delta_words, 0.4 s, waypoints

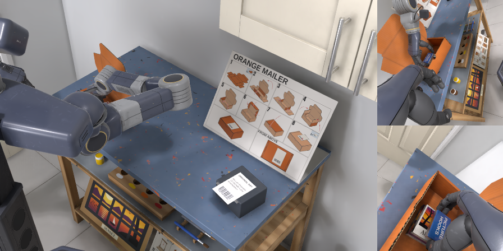R -334 1215 1419, 6 100 4, -58 0 82, 59, tips 15 9 125, 23 83 125, 6 84 125, -10 43 56, -22 42 51. L -601 1124 1369, 1 100 4, -100 1 0, 41, tips 15 -19 124, 23 -75 125, 6 -75 125, -10 -40 66, -21 -39 60. Base. Camera 2039, 0 68 74, 100 0 0

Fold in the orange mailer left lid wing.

R up 21 near 3 open 33t500482500i500515501m500518500r500498506l500498505 L right 3 away 7 tipnear 3 cw 1 tipleft 1 open 1t500499500i500500500m500500500r500500500l500500500 B500500500
